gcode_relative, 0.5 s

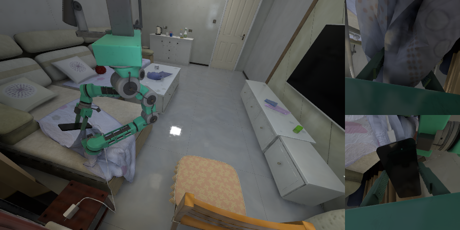R 329 189 728, 39 32 -86, -64 77 0, 74. L 314 160 588, 43 -77 -47, 87 49 0, 72. Base. Camera -94 864 1334, -21 -75 -63, -98 20 9

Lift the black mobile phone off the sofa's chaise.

T1 G91 G1 X0.0 Y0.0 Z0.0 A0.0 B0.0 C0.0 S64.9
T2 G91 G1 X0.4 Y0.4 Z0.2 A0.0 B0.0 C0.0 S60.3
